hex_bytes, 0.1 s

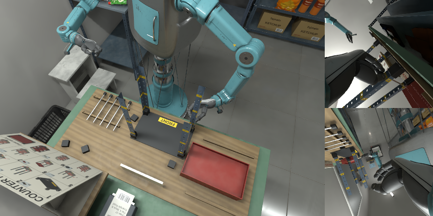R -348 690 721, 42 -27 -87, 88 38 30, 16, tips 16 31 124, 24 62 125, 7 62 125. L 150 870 448, -45 -1 -89, 89 1 -45, 5, tips 16 -36 123, 23 -54 125, 6 -59 125. Base. Camera 1785, -1 86 51, 100 1 0

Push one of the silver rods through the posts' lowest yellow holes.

800800800800800800D3E8008008008008008008008008008027FE81A7D580E801FFF800800800800800800800800800800800800
